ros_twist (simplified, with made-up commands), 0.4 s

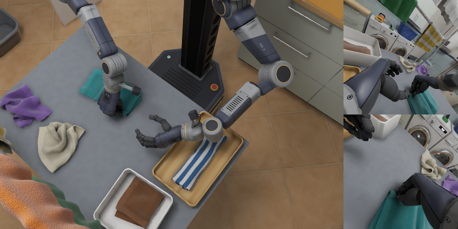R 538 59 28, -23 5 -97, 97 4 -23, 0, tips 15 40 125, 22 52 126, 3 49 126, -13 47 122, -28 49 109. L 544 206 123, 0 -95 -31, -100 0 0, 55, tips 15 -12 124, 21 -81 125, 4 -82 125, -12 -82 122, -27 -85 110. Base. Camera 766 494 1099, -30 -23 -93, -61 79 0

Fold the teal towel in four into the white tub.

right_twist: {linear: {x: -0.005, y: 0.002, z: 0.054}, angular: {x: 0.02, y: -0.03, z: 0.00}}
right_gripper: {position: 0.000}
right_thumb: {thumb_x: 0.000, thumb_y: 0.000, thumb_z: 0.000}
right_index: {index_x: 0.000, index_y: 0.000, index_z: 0.000}
right_middle: {middle_x: 0.000, middle_y: 0.000, middle_z: 0.000}
right_ring: {ring_x: 0.000, ring_y: 0.000, ring_z: 0.000}
right_little: {little_x: 0.000, little_y: 0.000, little_z: 0.000}
left_twist: {linear: {x: 0.000, y: 0.000, z: 0.000}, angular: {x: 0.00, y: 0.00, z: 0.00}}
left_gripper: {position: 0.054}
left_thumb: {thumb_x: 0.000, thumb_y: 0.000, thumb_z: 0.000}
left_index: {index_x: 0.000, index_y: 0.000, index_z: 0.000}
left_middle: {middle_x: 0.000, middle_y: 0.000, middle_z: 0.000}
left_ring: {ring_x: 0.000, ring_y: 0.000, ring_z: 0.000}
left_little: {little_x: 0.000, little_y: 0.000, little_z: 0.000}
cmd_vel: {linear: {x: 0.000, y: 0.000}, angular: {z: 0.000}}
